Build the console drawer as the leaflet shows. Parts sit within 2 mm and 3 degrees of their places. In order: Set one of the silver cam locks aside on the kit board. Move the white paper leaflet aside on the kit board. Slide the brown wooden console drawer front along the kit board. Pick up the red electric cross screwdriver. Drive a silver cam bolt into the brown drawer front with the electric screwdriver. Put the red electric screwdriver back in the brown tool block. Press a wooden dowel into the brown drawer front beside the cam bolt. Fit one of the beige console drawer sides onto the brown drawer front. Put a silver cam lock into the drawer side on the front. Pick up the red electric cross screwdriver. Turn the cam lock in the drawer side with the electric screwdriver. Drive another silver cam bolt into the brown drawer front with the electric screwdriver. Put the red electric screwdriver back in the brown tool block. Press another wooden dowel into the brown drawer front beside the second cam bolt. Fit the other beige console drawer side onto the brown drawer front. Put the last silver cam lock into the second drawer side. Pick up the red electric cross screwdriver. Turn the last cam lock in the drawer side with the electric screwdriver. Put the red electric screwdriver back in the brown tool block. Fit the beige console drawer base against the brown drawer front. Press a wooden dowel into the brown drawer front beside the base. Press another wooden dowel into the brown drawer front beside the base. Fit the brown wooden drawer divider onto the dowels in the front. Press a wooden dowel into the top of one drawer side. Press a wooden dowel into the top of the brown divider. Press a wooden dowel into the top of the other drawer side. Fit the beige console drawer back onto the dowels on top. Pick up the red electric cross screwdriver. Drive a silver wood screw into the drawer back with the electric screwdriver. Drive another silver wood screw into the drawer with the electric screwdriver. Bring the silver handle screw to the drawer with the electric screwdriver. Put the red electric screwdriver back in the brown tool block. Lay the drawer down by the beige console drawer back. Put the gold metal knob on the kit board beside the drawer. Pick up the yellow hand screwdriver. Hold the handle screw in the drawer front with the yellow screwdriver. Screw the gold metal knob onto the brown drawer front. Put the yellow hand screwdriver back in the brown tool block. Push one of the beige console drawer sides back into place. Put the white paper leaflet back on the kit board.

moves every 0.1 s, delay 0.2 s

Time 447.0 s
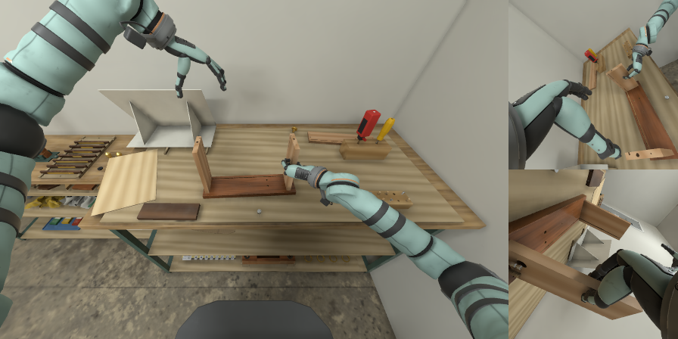C546 R528609363496536593401487501009t507521604i518540605m504543605e603603271 L466548364500600500409500458081t513514601i518407602m503406603e406538304 E500542

R501498498
R500497497
R500498497
R500500498
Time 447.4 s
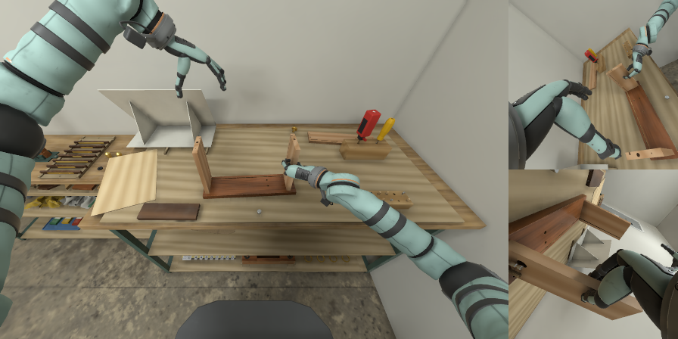C546 R529609362496536593401487501009t507521604i518540605m504543605e604603270 L466548363500600500409500458081t513514601i518407602m503406603e406538304 E500542

hold
R500501499
hold
R499500500
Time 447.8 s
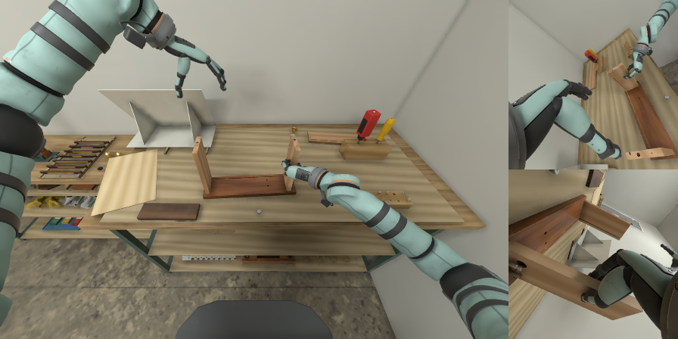C546 R529609362496536593401487501009t507521604i518540605m504543605e604604270 L466547364500600500409500458081t513514601i518407602m503406603e406538304 E500542

R500500500
R501499498
hold
R500499498
